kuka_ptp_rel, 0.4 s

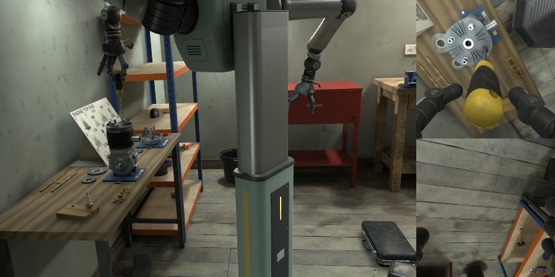R joints 84 137 -120 105 -45 7 6, 94 -634 202, 26 5 -96, 62 76 21, 117, tips 0 -68 145, 23 67 147, 0 67 147, -23 67 147. L joints 120 22 -114 103 -71 24 167, 512 92 439, 0 0 -100, -100 4 0, 46, tips 0 33 145, 23 -102 129, 0 -31 146, -23 -102 129. Torso joints 920. Base. Camera -784 1033 596, 64 -72 -27, -76 -65 -5

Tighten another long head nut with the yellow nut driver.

R: GRIP(117.7)
L: PTP_REL {A1 -0.03, A2 -0.05, A3 -0.01, A4 -0.25, A5 -0.06, A6 0.06, A7 -0.21}
L: GRIP(35.9)
L: SET_thumb({thumb_x 0.0, thumb_y -5.2, thumb_z 0.0})
L: SET_middle({middle_x 0.0, middle_y 5.4, middle_z 0.0})
